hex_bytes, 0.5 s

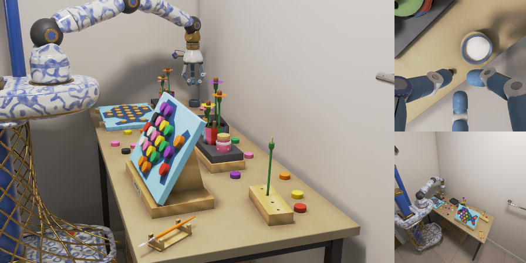R -19 416 2042, 1 100 2, 82 -2 57, 20, tips 0 -19 146, 15 8 146, -16 9 146. Base. Camera 535, 0 30 95, 100 1 0

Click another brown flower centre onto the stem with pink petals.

59D841A287CC7EBAD6DD580080D8057FB7FA80480A7F8802800800800
